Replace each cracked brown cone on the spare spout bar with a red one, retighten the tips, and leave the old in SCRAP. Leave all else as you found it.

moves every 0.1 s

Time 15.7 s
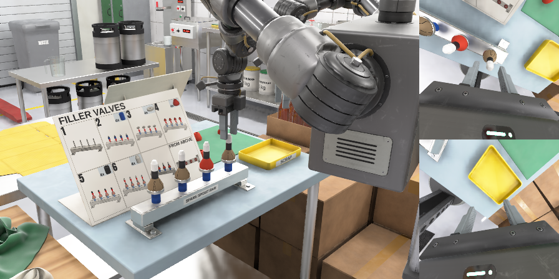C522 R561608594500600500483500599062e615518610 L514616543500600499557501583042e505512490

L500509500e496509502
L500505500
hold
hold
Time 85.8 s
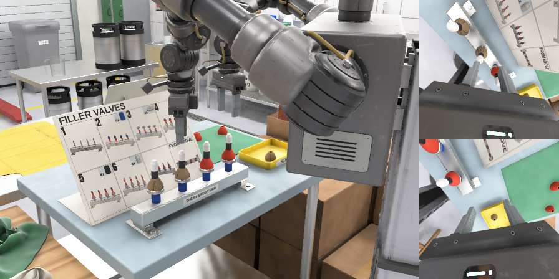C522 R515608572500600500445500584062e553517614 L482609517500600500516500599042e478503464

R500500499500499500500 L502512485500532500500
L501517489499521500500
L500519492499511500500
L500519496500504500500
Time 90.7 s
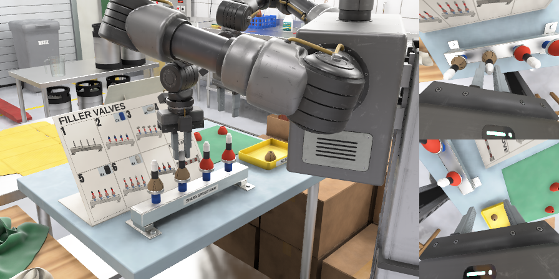C522 R515608572500600500445500583062e553517614 L482620512500600500597500526027e463527459

L500500500500558500500
L500500500500558500500e506487503
L501500500500559500500
L501500501500558500500
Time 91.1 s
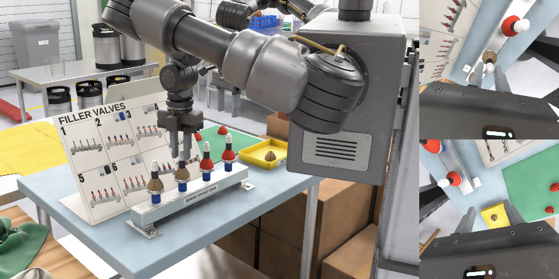C522 R515608572500600500445500583062e552517614 L482620512500600500584500445024e465521460

L501500500500558500500e507487503
L499500500501557500500
L499500500501558500500
L500500500500559500500
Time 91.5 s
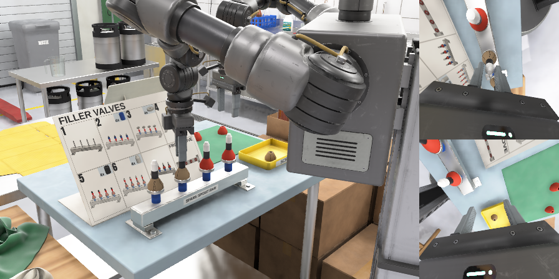C522 R515608572500600501445500583062e553517614 L482620512500600500516500401024e468517461

L501499500500558500500e510486505
L501499500500558501500
L500500500500558501500
L500500500500558500500e502497501
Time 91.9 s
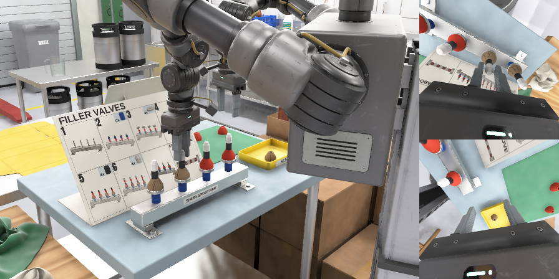C522 R515608572500600500445500583062e553517614 L482620512499600500438499422024e472512463

L500500500500558499500
L499500499500558500500e499500499
L500500499500558500500
L500500500500559500500e498502499
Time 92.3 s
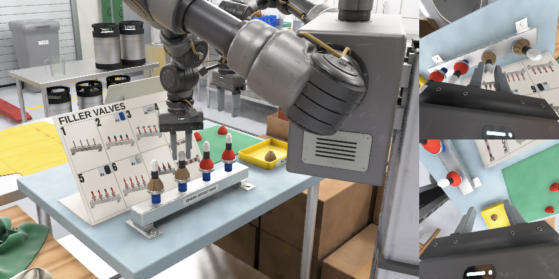C522 R515608572500600500445500583062e553517614 L482620512500600500400500493024e472511463

L500499500500558500500
L500500500500558500500e497503498
L500500499500558500500
L500500499500558500500e498503499
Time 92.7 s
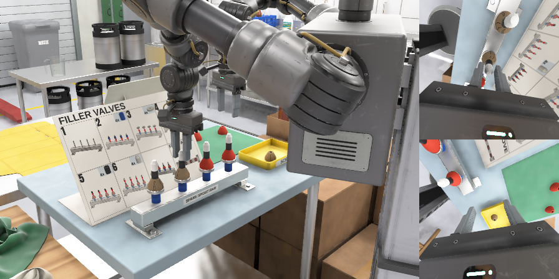C522 R515608572500600500445500583062e553517614 L482620512500600500428500570024e472512463

L500500500500551500485
L500500500500512500500
L500500500500469500500
L500500500500446500500
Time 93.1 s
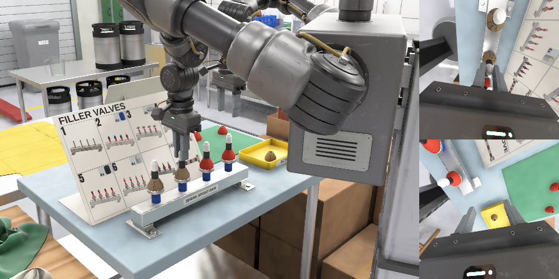C522 R515608572500600500445500583062e553517614 L482620512500600500428500569016e471513463

L500500500500442500500
L500500500501442500500
L500500500501442500500
L500500501500441500504
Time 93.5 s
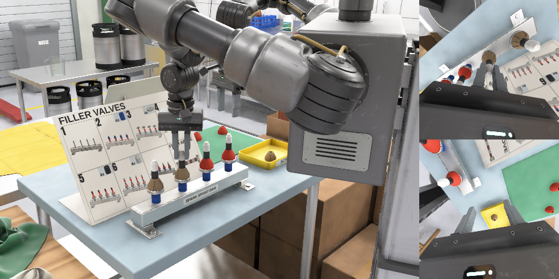C522 R515608572500600500445500583062e553517614 L482620512500600500400500494016e467519461

L500500501500442500500e494511497
L499500501501442500500
L499500500501442500500
L499500500500441500500
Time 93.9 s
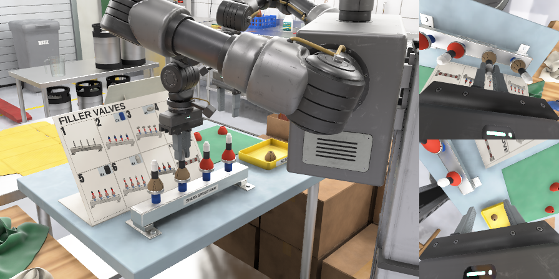C522 R515608572500600500445500583062e553517614 L482620512500600500437500422016e464524459

L499500500500441500500e496511499
L499500500500441500500
L499500500500442500500e499500499
L499500500501442500500
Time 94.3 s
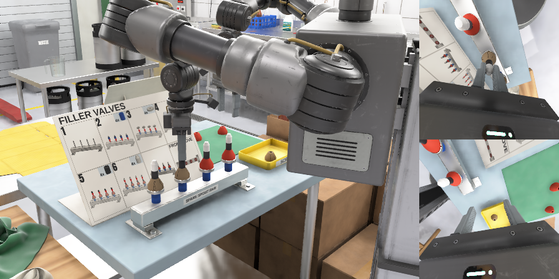C522 R515608572500600500445500583062e553517614 L482620512500600500506500400016e463527459

L499500500500442500500e500500500
L499500499500442500500e501497500
L499500499500442500500
L499500499500443500500e501497500
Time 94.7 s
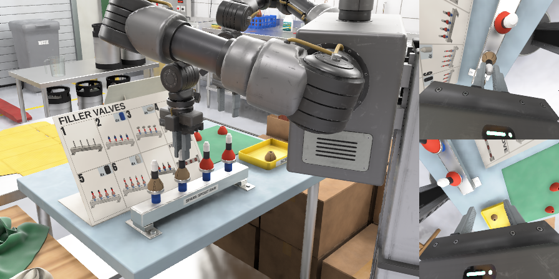C522 R515608572500600500445500583062e553517614 L482620512500600500585500447016e463527459

L499500499500442500500
L499500499500443500500e500500500
L499500499500442500500e501496500
L499500499500442500500
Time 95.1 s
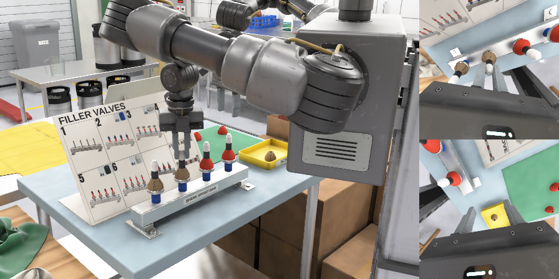C522 R515608572500600500445500583062e553517614 L482620512500600500597500526016e463527459

L500500499500446500500
L500500499500464500500
hold
hold
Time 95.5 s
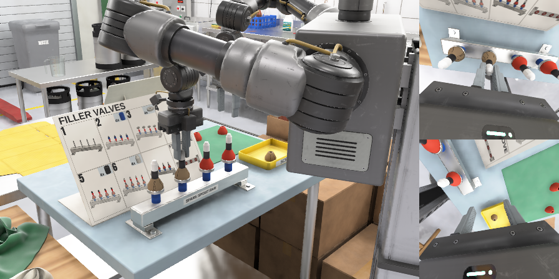C522 R515608572500600500445500583062e553517614 L482620512500600500578500563016e462529459

hold
L500500499500523500515e502492500
L500500499500546500509
L500500499500558500500
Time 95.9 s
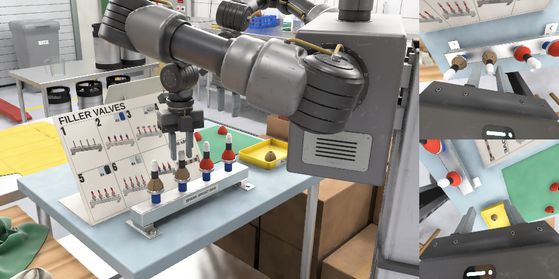C522 R515608572500600500445500583062e553517614 L482620512500600500596500527029e463527459

L501500500500559500500e505487502
L500500500500558500500
L500499500500559500500
L500499500500558500500e506488503
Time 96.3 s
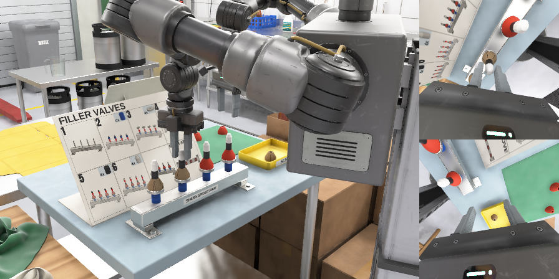C522 R515608572500600500445500583062e553517614 L482620512500600500584500445025e465522460

L500500500500558500500
L500500500500558500500e508486504
L500500500500558500500
L500500499500558501500
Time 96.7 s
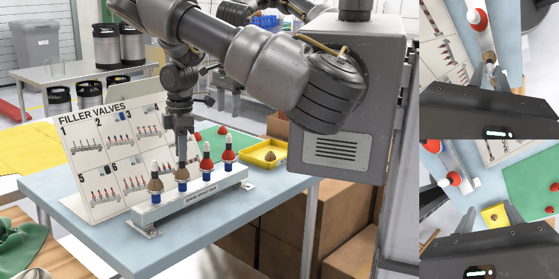C522 R515608572500600500445500583062e553517614 L482620512500600500526500404025e468517461

L501500499500558500500
L500500500500557500500e509487504
L500500500500557500500
L500499500500559500500e504494502
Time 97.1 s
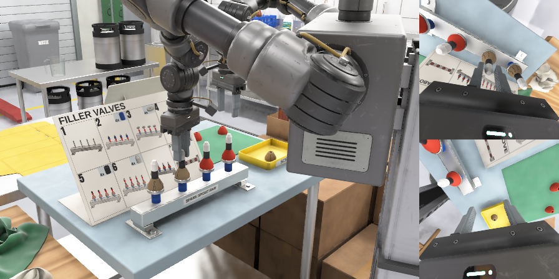C522 R515608572500600500445500583062e553517614 L482620512500600500438500421025e472512463

L500499500500558500500
L499500500501558500500e498501498
L500500499500559500500
L500500499500559500500e499501499
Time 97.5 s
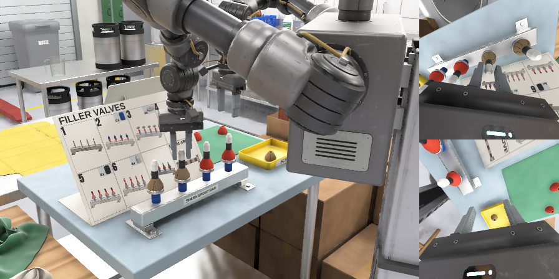C522 R515608572500600500445500583062e553517614 L482620512500600500400500494025e472511463

L500500500500559500500
L500500500500558500500e498502499
L500500500500557500500e499501499
L500500500500558500500e498503499
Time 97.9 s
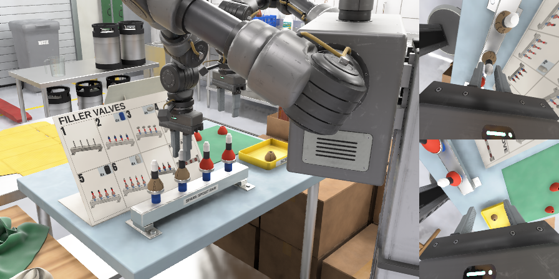C522 R515608572500600500445500583062e553517614 L482620512500600500428500569025e472512463

L500500500500551500485e499502500
L500500500500512500500
L501500500500469500500
L500500500500447500500
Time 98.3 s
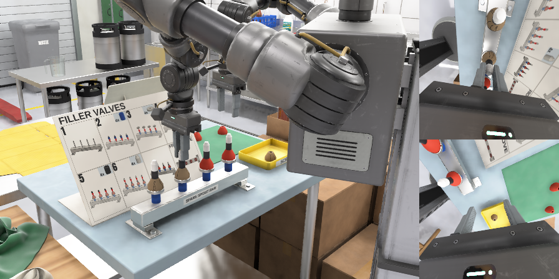C522 R515608572500600500445500583062e553517614 L482620512500600500436500577016e470513462

L500500500500441500500
L500500500500441500500
L500500500500441500494
L500500500500442500500e494510497
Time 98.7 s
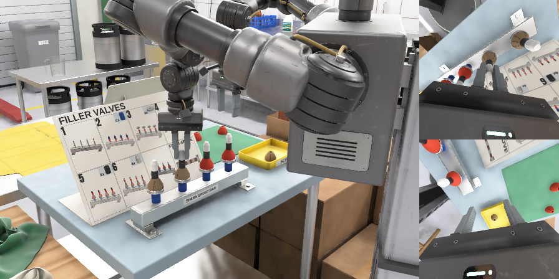C522 R515608572500600500445500583062e553517614 L482620512500600500400500494016e467519461

L500500500500442500500
L499500500500442500500
L499500500500442500500
L499500500500442500500
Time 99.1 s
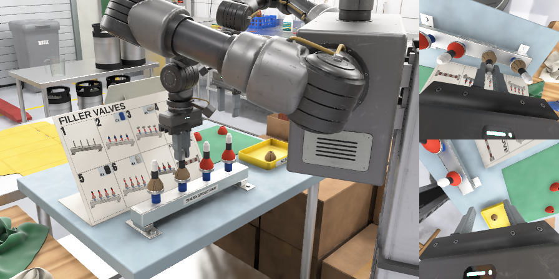C522 R515608572500600500445500583062e553517614 L482620512500600500438500421016e464524459

L499500500500442500500e496510498
L499500500500443500500
L499500500500442500500e500500500
L499500500500442500500
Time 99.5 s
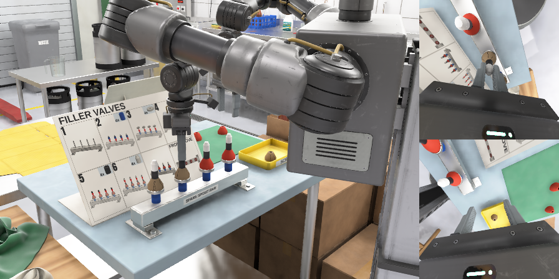C522 R515608572500600500445500583062e553517614 L482620512500600500516500401016e463527459

R500500500 L499500500500442500500e501499501
L499500499500442500500e501497500
L499500499500442500500e500498499
L499500499500442500500e501497500
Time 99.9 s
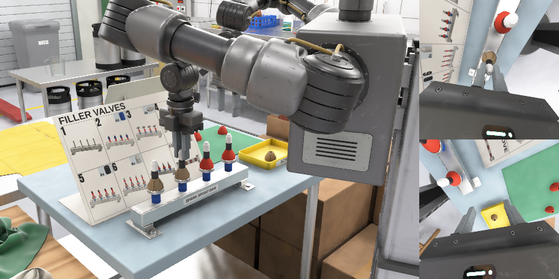C522 R515608572500600500445500583062e553517614 L482620512500600500578500438016e463527459

L499500499500442500500
L499500499500442500500e500500500
L499500499500442500500e501498501
L499500499500442500500
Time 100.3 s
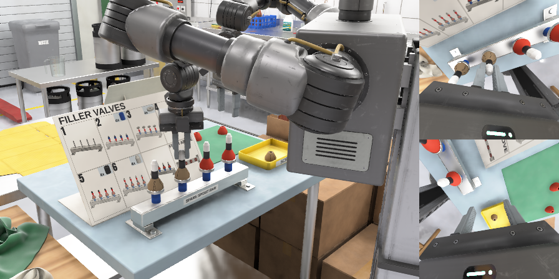C522 R515608572500600500445500583062e553517614 L482620512500600500596500526016e463527459

L500500499500445500500
L500500499500465500500
hold
L500500499500498500500
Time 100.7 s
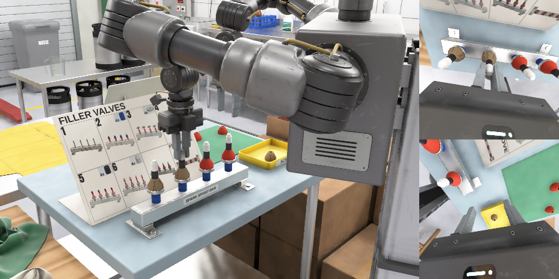C522 R515608572500600500445500583062e553517614 L482620512500600500578500563016e462530459

hold
L500500499500504500515
L500501499500524500509e503493502
L500502499500545500500
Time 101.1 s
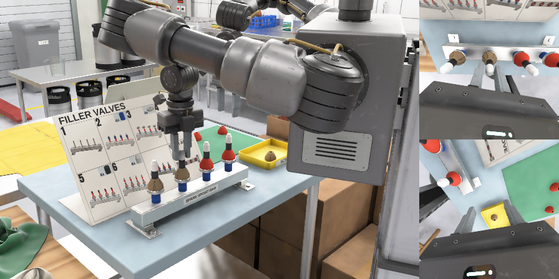C522 R515608572500600500445500583062e553517614 L482620512500600500590500545028e462529459

L500502500500555500500
L500501500500557500500e505489503
L500501500500558500500
L500501500500559500500
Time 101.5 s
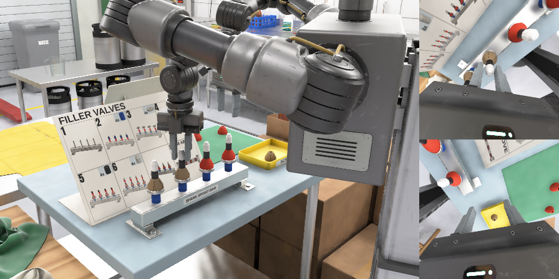C522 R515608572500600500445500583062e553517614 L482621512500600500594500465025e464524459

L501502500500558500500e507487504
L500502500500558500500
L500502500500558500500
L500502500500558500500
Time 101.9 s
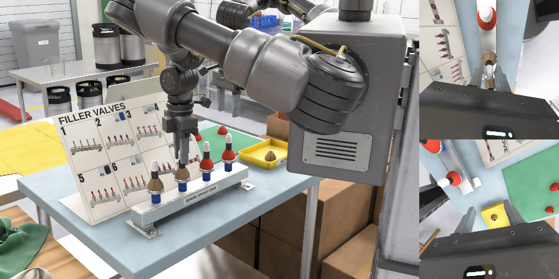C522 R515608572500600500445500583062e553517614 L482622512500600500537500407025e467520461

L500502500500558500500e508488505
L500502500500558500500
L500501499500558501500
L500501499501558500500
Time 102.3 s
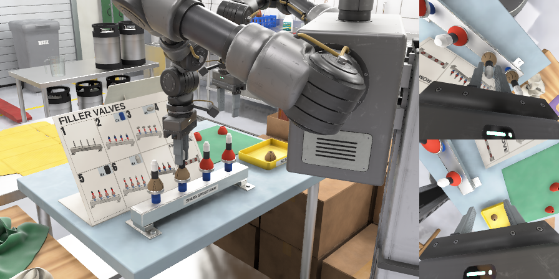C522 R515608572500600500445500583062e553517614 L482622512500600500456500410025e470515463

L500502500500557500500e502498501
L500502500500558500500
L500502500500558500500e499502500
L500501500500558500500
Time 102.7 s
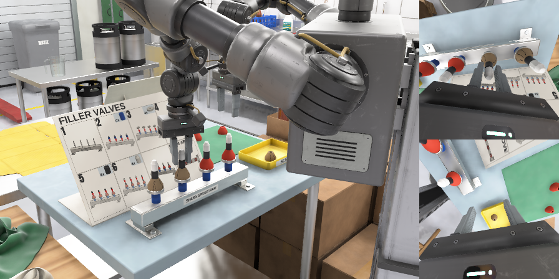C522 R515608572500600500445500583062e553517614 L482623512500600500407500462025e471514464

L500502500500558500500e497504499
L500502500500557500500
L500502499500558500500e497504499
L500502499500558500500
